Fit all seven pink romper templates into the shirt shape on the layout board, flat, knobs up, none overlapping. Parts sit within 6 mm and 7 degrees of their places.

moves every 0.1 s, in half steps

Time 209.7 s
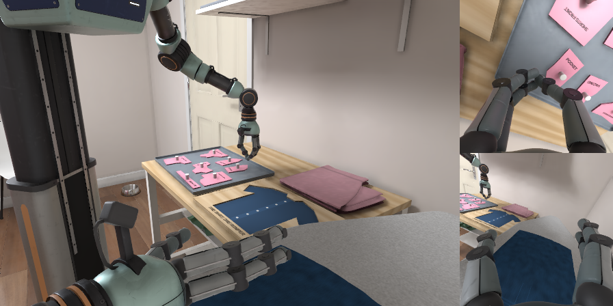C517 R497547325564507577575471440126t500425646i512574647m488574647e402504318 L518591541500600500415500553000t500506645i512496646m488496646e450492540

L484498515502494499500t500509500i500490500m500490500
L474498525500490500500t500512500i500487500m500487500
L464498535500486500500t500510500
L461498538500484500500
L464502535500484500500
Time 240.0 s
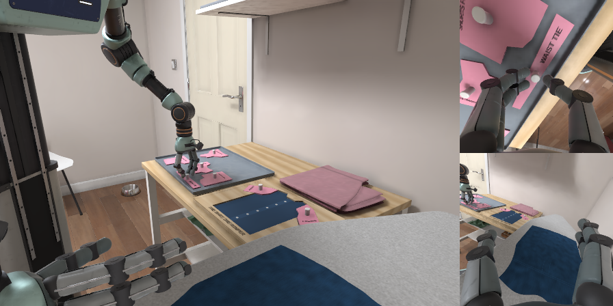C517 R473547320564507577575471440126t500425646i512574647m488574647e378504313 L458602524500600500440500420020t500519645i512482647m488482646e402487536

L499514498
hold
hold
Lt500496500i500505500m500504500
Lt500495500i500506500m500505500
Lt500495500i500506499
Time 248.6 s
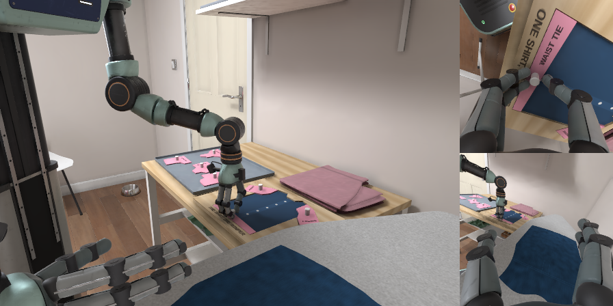C517 R473547320564507577575471440126t500425646i512574647m488574647e378504313 L501602446501600496560502580019t500519646i512482647m488482647e427519469

L500494503m500500499
L500486503
L498472504
L498460504
L501452514500494500500
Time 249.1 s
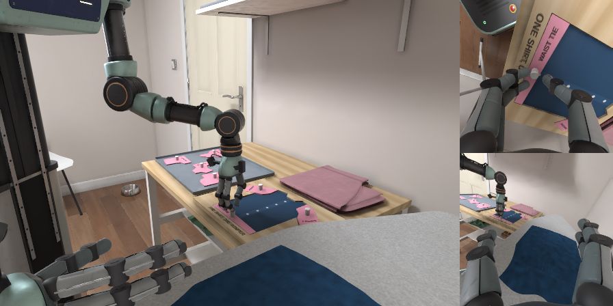C517 R473547320564507577575471440126t500425646i512574647m488574647e378504313 L501595447501600496560502580020t500519646i512482647m488482646e426519470

L504452532500488500500
L508460557500478500500
L510472578500468500500
L509486594499460498500
L508494600498458497500
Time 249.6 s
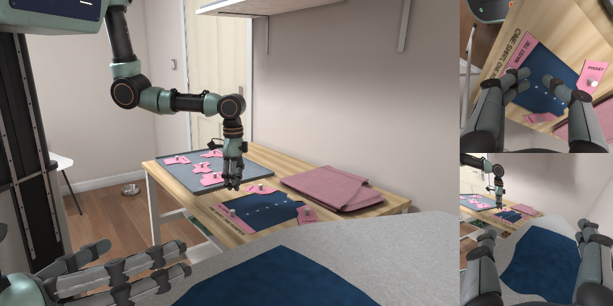C517 R473547320564507577575471440126t500425646i512574647m488574647e378504313 L504588465503600497536502593020t500519646i512482647m488482646e425519484

L505498602498456497500
L501498600500456497500
L496498596500456497500
L493500596499454496500
L490500593499456496500
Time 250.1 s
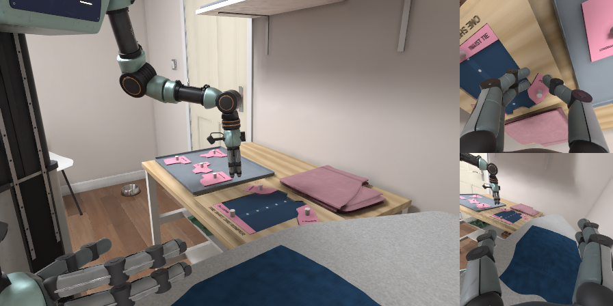C517 R473547320564507577575471440126t500425646i512574647m488574647e378504313 L504587491508600498495502600020t500519646i512482647m488482646e424512509

L486498594500456497500
L482498592502456499500
L480500586500456500500
L474498585500456500500
L470498583500456500500
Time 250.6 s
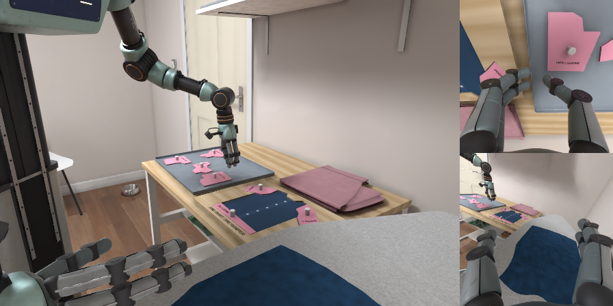C517 R473547320564507577575471440126t500425646i512574647m488574647e378504313 L499587515508600502456502590020t500519646i512482647m488482646e422500528

L468498583500456500500
L464498581500456500500
L461498580499456498500
L457500578499456498500
L451498578500456500500
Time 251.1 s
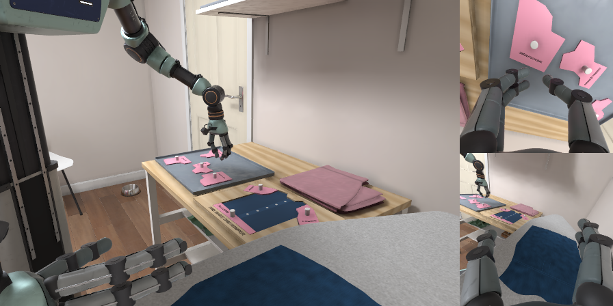C517 R473547320564507577575471440126t500425646i512574647m488574647e378504313 L489587537507600504423503564020t500519646i512482647m488482646e421484541

L449498574498456501500
L445498573498456501500
L442498569498454501500
L438498567498456501500
L434498568497456502500
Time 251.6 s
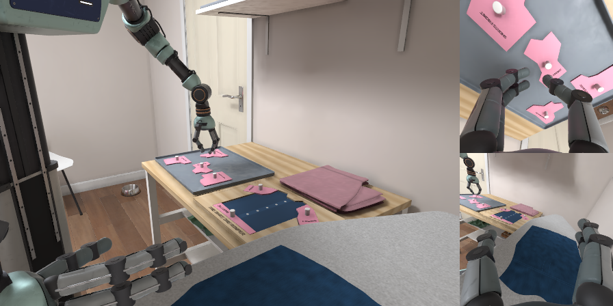C517 R473547320564507577575471440126t500425646i512574647m488574647e378504313 L474587556504600505404502528020t500519646i512482647m488482646e421469549

L431500565496456501500
L426500564496456501500
L423498561495456504500
L419498559495456504500
L419500555496458501500
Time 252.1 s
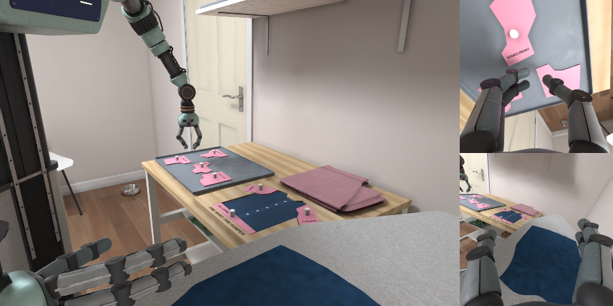C517 R473547320564507577575471440126t500425646i512574647m488574647e378504313 L453588573501600502401501487020t500519646i512482647m488482646e420460552

L417504553497458500500
L428514545498464501500
L443522534498472501500
L463520518500484500500
L480514507500492500500
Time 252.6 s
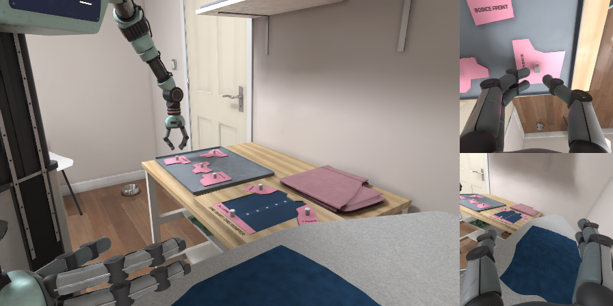C517 R473547320564507577575471440126t500425646i512574647m488574647e378504313 L438592582500600500408500462020t500519646i512482647m488482646e412465550

L494506502
hold
hold
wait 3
L500498497
hold
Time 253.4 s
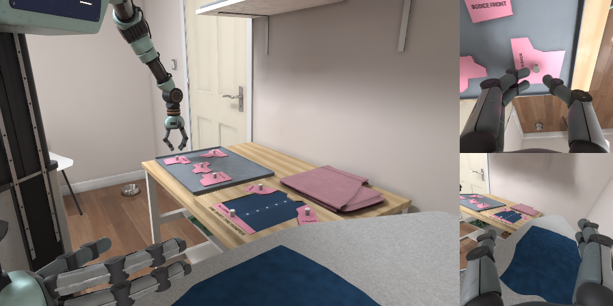C517 R473547320564507577575471440126t500425646i512574647m488574647e378504313 L438592582500600500408500461020t500519646i512482647m488482646e411467549

hold
hold
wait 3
L499510498
L498522497
L496534498
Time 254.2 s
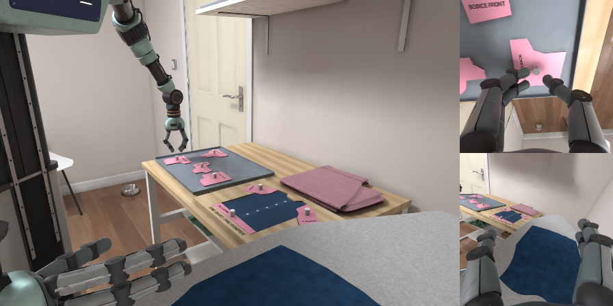C517 R473547320564507577575471440126t500425646i512574647m488574647e378504313 L438595582500600500408500461020t500519646i512482647m488482646e410470548

L497540500
L499538498
L499528498
L499514498
hold
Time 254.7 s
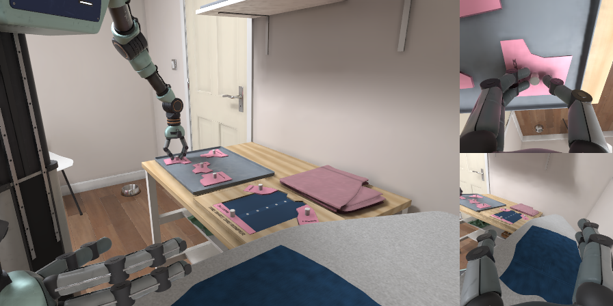C517 R473547320564507577575471440126t500425646i512574647m488574647e378504313 L438603581500600500408500461020t500519646i512482647m488482646e410482542

hold
Lt500495500i500505500m500503501
Lt500494500i500506500m500504501
Lt500494500m500505500
Lt500494500i500506500m500506500
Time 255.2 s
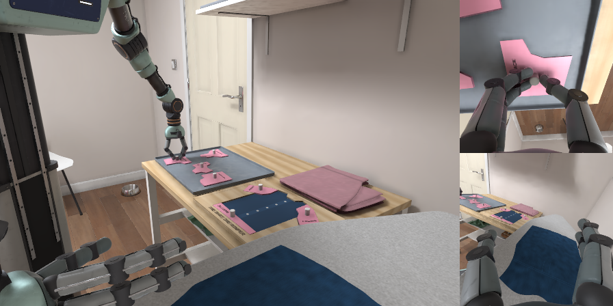C517 R473547320564507577575471440126t500425646i512574647m488574647e378504313 L438603582500600500408500461009t500513646i512487647m488486647e410482542

Lt500494500i500506500m500506500
Lt500499500i500506500m500503500
Lt500497499i500502499m500503499
Lt500495497i500502498m500504498
hold
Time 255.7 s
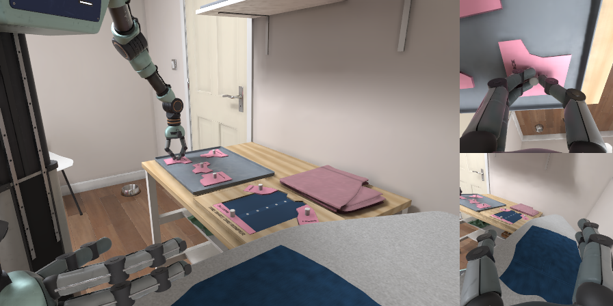C517 R473547320564507577575471440126t500425646i512574647m488574647e378504313 L438603582500600500408500461004t500510646i512491647m488488647e410482542

L500492500t500494498i500503499m500505498
L498482501
L498464501
L499452498
L500450497
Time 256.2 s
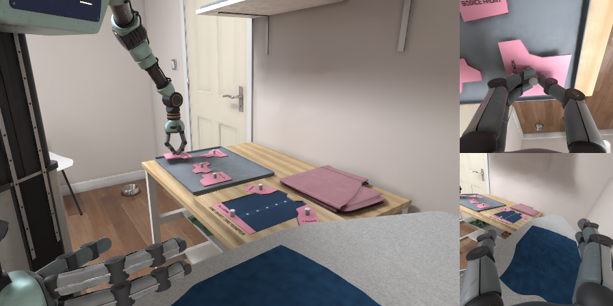C517 R473547320564507577575471440126t500425646i512574647m488574647e378504313 L438596582500600500408500461003t500510646i512491647m488488647e410473547

L499456498
L499474498
L499490498
hold
hold
L503494498500502500500
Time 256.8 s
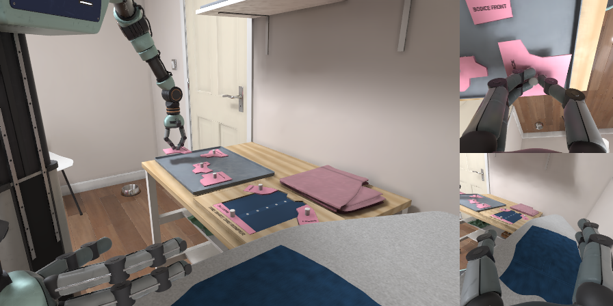C517 R473547320564507577575471440126t500425646i512574647m488574647e378504313 L438591582500600500408500461003t500510646i512491647m488488647e412464550

L512490493500506500500
L531486484500516500500
L551486474500526500500
L572490463500538500500
L586496452498548501500
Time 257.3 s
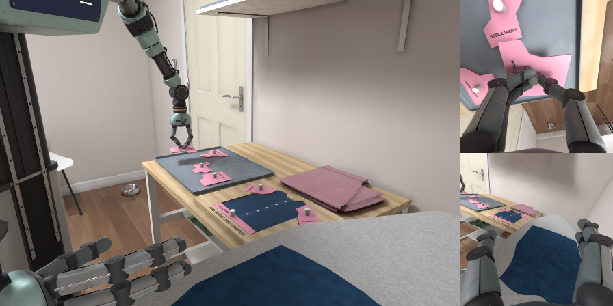C517 R473547320564507577575471440126t500425646i512574647m488574647e378504313 L448589577500600500402500479003t500510646i512491647m488488647e417461552

L591498445498552501500
L589498442500552500500
L587498439500554500500
L584498436500556500500
L577498436499554498500
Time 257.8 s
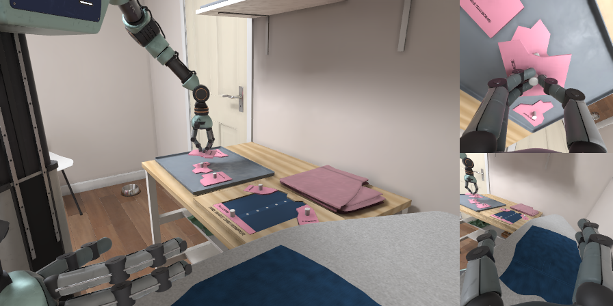C517 R473547320564507577575471440126t500425646i512574647m488574647e378504313 L472589561499600500404499529003t500510646i512491647m488488647e421471548

L576498434499552498500
L570498434500552500500
L569498429500554500500
L564498429499552498500
L561498425499552498500
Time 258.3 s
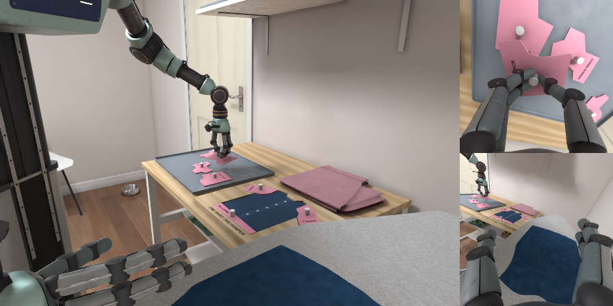C517 R473547320564507577575471440126t500425646i512574647m488574647e378504313 L492589543499600499430500571003t500510646i512491647m488488647e426487539

L559498422500554500500
L555498420500554500500
L548498421499552498500
L547498416499554498500
L541498416500552500500
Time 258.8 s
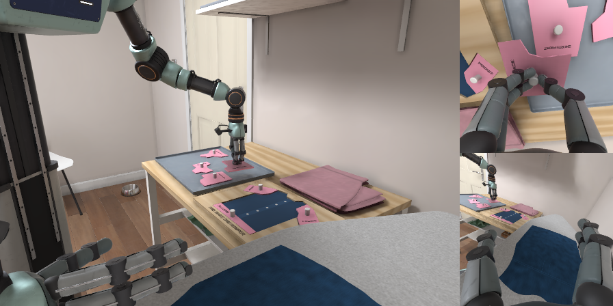C517 R473547320564507577575471440126t500425646i512574647m488574647e378504313 L507589521499600499472500596003t500510646i512491647m488488647e433501525

L540498411500554500500
L536498412499552498500
L534498409497554500500
L530498407498554501500
L526498405499554498500
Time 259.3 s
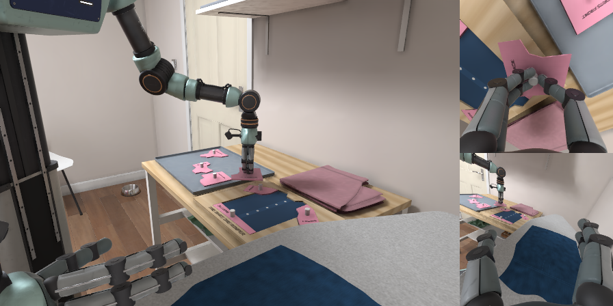C517 R473547320564507577575471440126t500425646i512574647m488574647e378504313 L517589497498600499522502598003t500510646i512491647m488488647e441510506

L521498403499554498500
L519498400499554498500
L517498397499554498500
L512498397500554500500
L509498393497554500500
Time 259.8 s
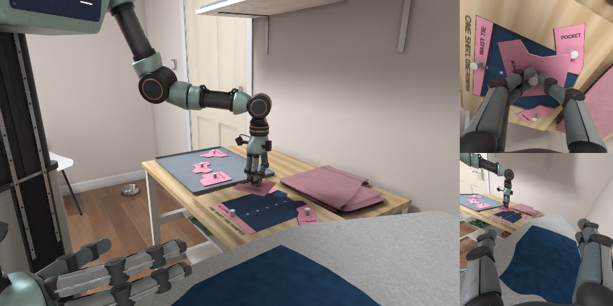C517 R473547320564507577575471440126t500425646i512574647m488574647e378504313 L522589470498600499566502575003t500510646i512491647m488488647e446515485

L506498392497552500500
L501500399499550498500
L499504413499544498500
L497516434499532498500
L497528460500520500500
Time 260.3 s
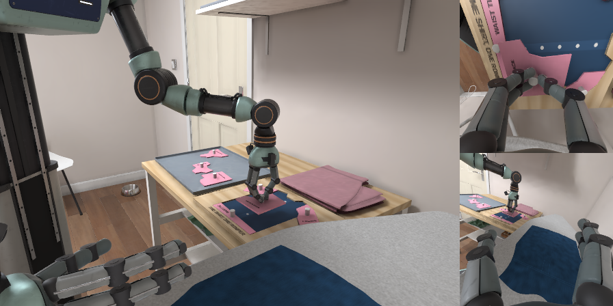C517 R473547319564507577575471440126t500425646i512574647m488574647e378504313 L523590445498600498591502542003t500510646i512491647m488488647e449514466

L498538481500510500500
L499538496
L498526501
L497514502
hold
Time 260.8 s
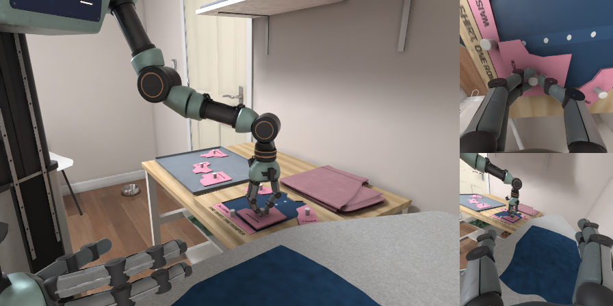C517 R473547320564507577575471440126t500425646i512574647m488574647e378504313 L523599442498600499593502538003t500510646i512491647m488488647e452513463

L498500504
hold
hold
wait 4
L498498504
hold
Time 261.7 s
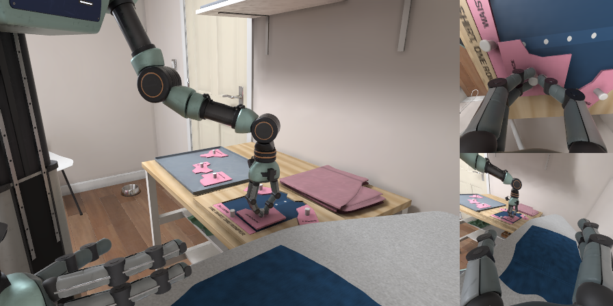C517 R473547320564507577575471440126t500425646i512574647m488574647e378504313 L523599442498600499593502538003t500510646i512491647m488488647e452513464

hold
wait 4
L498500501498502501500
L498502501497502500500
L500506503
L498508501
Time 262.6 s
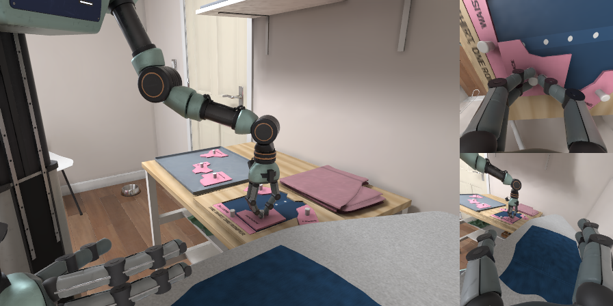C517 R473547320564507577575471440126t500425646i512574647m488574647e378504313 L523600442498600498593503537003t500510646i512491647m488488647e452513464

L499506498
L496504495
L498502497
L497502500t500497499i500502500m500504499
Lt500499500i500501500m500501500
L498500501t500501500i500499500m500499500
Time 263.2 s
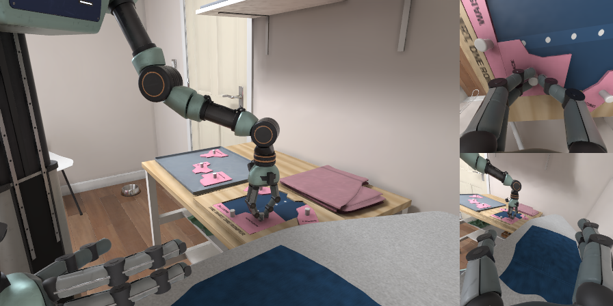C517 R473547320564507577575471440126t500425646i512574647m488574647e378504313 L522601441498600497593502537004t500510646i512491647m488488647e453512463

Lt500502500i500498500m500498500
Lt500503500i500496500m500496500
L500500503t500504500i500495500m500495500
Lt500509499i500489499m500491499
Lt500509499i500492499m500495499
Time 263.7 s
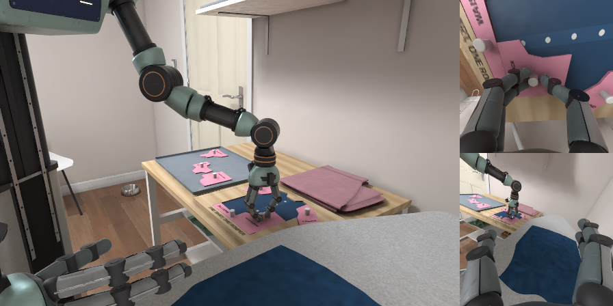C517 R473547320564507577575471440126t500425646i512574647m488574647e378504313 L523602441498600497593503537018t500517646i512483646m488481647e453512463

Li500495500m500498500
Lt500502500m500501500
L498494501
L498490501
L497478502
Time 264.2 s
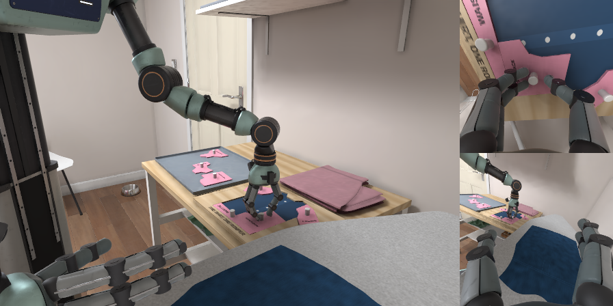C517 R473547320564507577575471440126t500425646i512574647m488574647e378504313 L522600441498600498593503537024t500521645i512480647m488480647e453512463

L497464502t500498500i500502500m500502500
L494454512499500496500t500497499i500502499m500502499
L487448525497498490500t500499500i500501500m500501500
L475458549494496479500t500498500i500502500m500502500
L465468570493494470500t500498500i500502500m500502500
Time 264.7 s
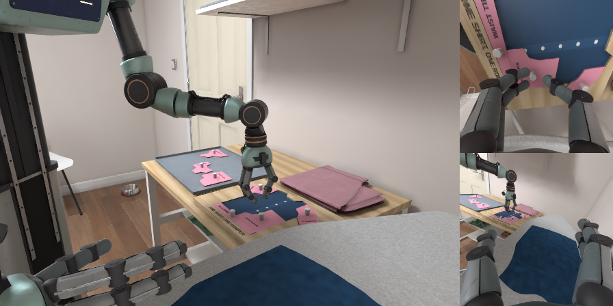C517 R473547319564507577575471440126t500425646i512574647m488574647e378504313 L519589448510599495592493539019t500518645i512482646m488482646e440517469

L455480590497494467500t500500501i500501500m500501500
L453492599500494467500t500501500m500499500
L452498602503494475500i500499500
L453500604505492484500
L455500602508492491500
